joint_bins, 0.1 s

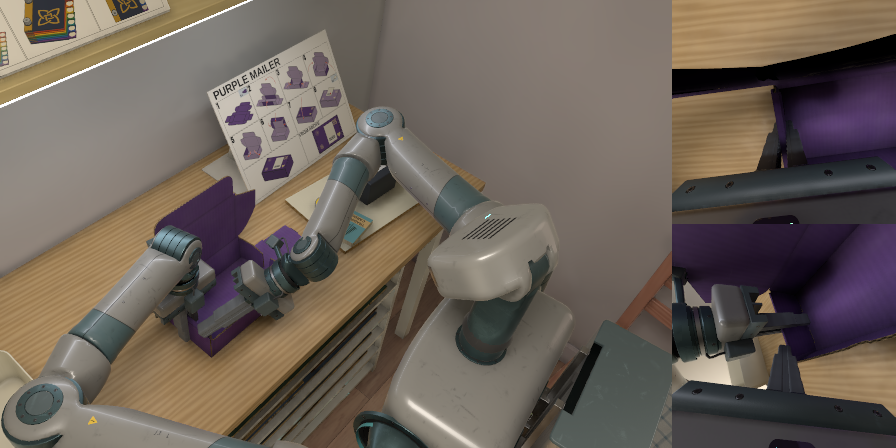R joints 86 30 -102 136 -153 57 -9, 508 65 85, 48 64 -60, -46 -39 -79, 0. L joints 84 24 -89 104 84 -89 75, 566 62 15, 1 0 -100, -7 -100 0, 9. Torso joints 606. Base. Camera 10 509 1097, 33 -60 -73, -81 -57 10

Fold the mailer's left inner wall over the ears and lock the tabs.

127 128 128 128 127 128 128 0 128 128 128 128 128 128 128 8 128 128 128 128
